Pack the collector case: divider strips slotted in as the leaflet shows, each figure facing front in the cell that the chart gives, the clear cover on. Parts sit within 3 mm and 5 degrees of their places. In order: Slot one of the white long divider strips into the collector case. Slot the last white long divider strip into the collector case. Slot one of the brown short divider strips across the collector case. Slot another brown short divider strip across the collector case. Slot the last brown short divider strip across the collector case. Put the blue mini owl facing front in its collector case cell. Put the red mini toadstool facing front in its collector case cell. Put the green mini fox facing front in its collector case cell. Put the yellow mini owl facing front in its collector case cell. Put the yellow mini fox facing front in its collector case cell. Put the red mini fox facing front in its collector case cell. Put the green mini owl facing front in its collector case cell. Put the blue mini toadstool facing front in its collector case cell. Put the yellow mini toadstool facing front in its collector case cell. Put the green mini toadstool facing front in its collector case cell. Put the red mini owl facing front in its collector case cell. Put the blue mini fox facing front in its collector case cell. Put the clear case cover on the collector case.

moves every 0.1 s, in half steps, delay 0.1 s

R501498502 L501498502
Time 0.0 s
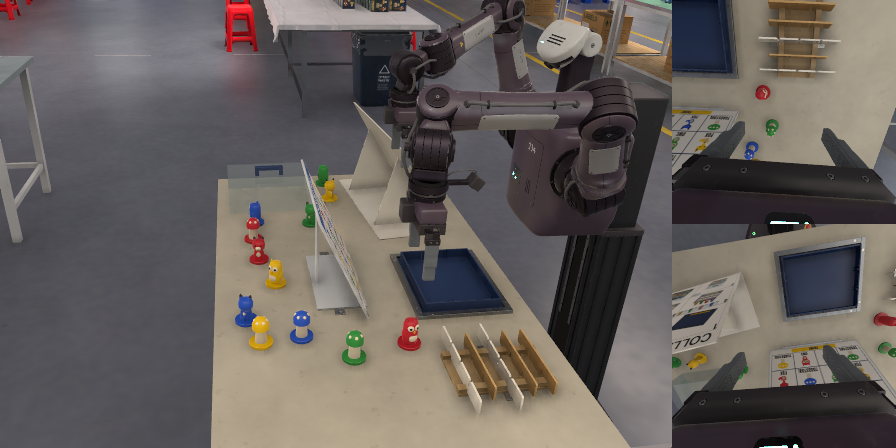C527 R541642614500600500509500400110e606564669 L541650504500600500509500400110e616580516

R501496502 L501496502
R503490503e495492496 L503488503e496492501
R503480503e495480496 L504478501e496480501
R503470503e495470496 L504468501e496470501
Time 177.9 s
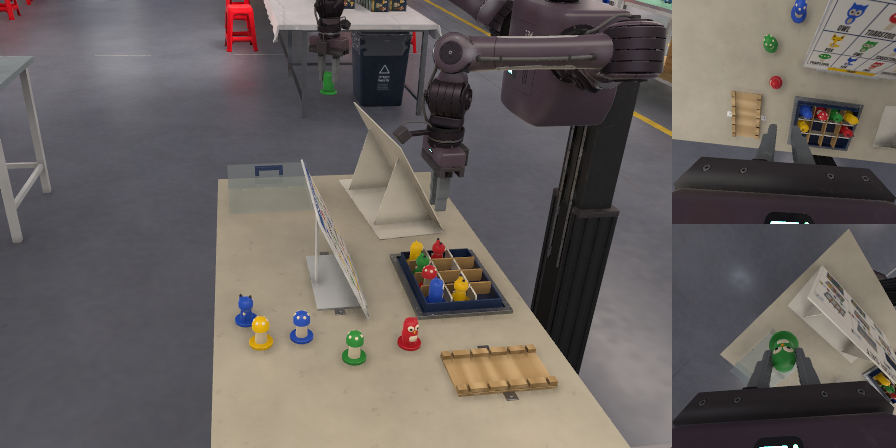C527 R498627730500600499587500451032e570549743 L551636533500600500482500598020e622555513

B501540471
B502545467
B502550464
B502554461
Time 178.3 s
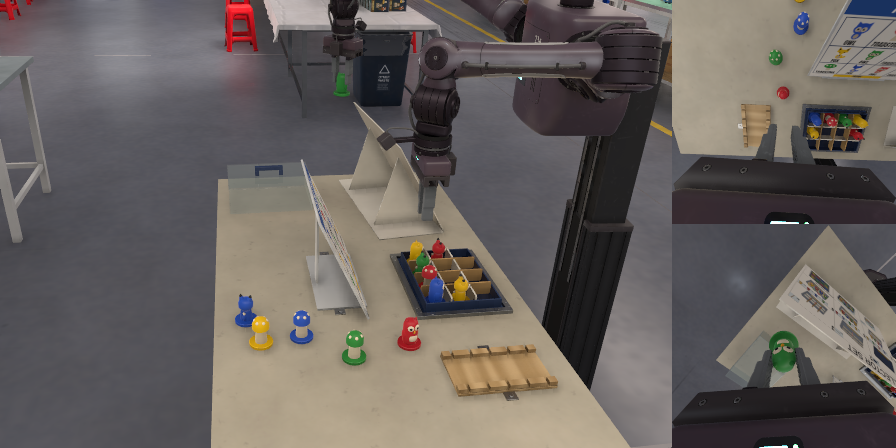C527 R508626724500600500582500443032e580549732 L542636522500600500491500600020e612555498

B503557458
B503560457
B503561456
B503561456
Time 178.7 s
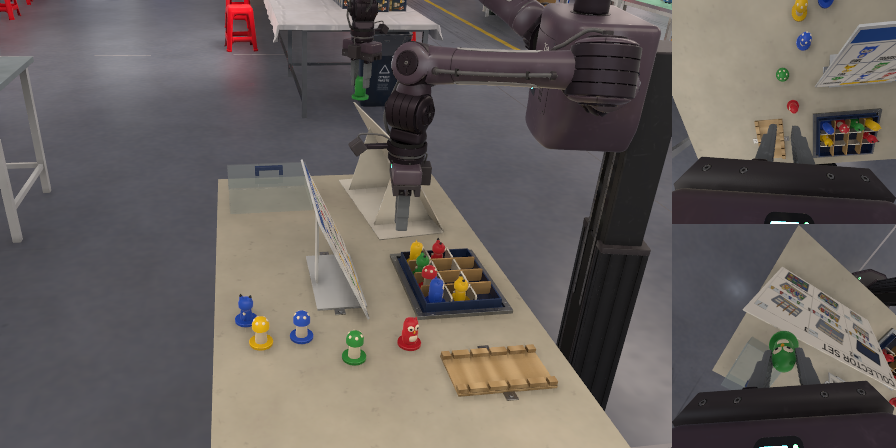C527 R522627715500600500574500433032e594549715 L529636511500600500504500600020e596555479

B503560456
B503559457
B503556459
B502551463
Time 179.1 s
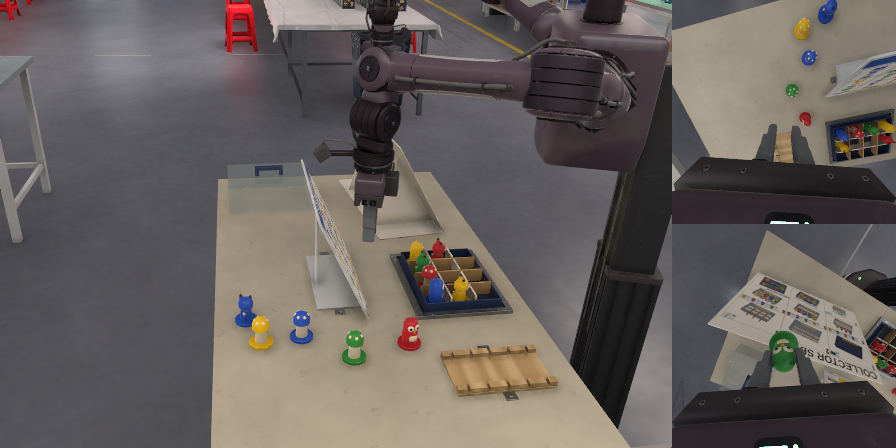C527 R535626704500600500564500423032e606549694 L514636501500600500518499598020e575555460

B502547466
B502542469
B501536474
B501529479
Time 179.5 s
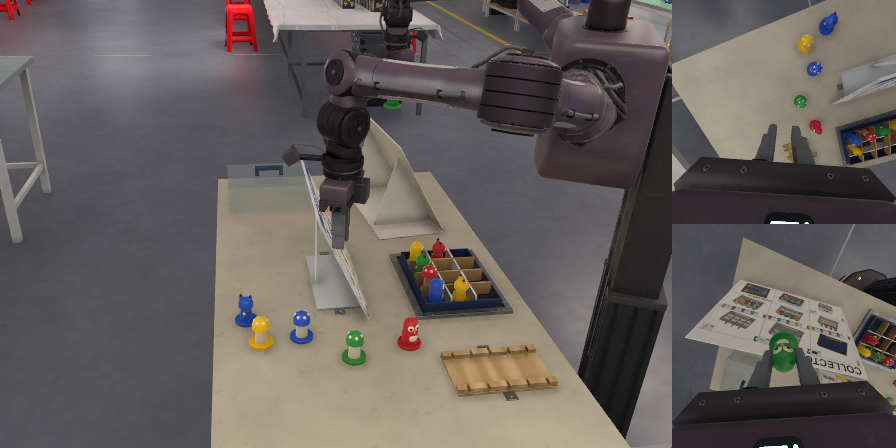C527 R543626695500600500556500417032e614549677 L502637495501600501528499596020e558555447

B500522484
B500514489
B500506495
hold
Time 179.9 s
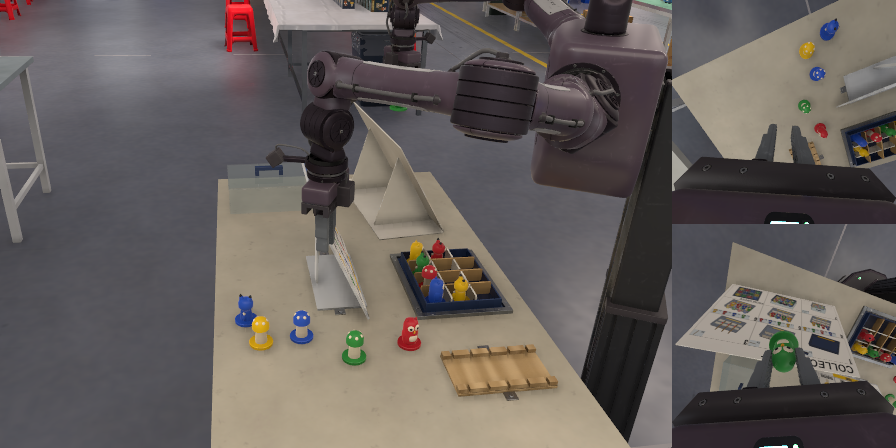C527 R547626691500600500552500415032e617549668 L497637493501600501532499595020e549555442

hold
hold
hold
hold
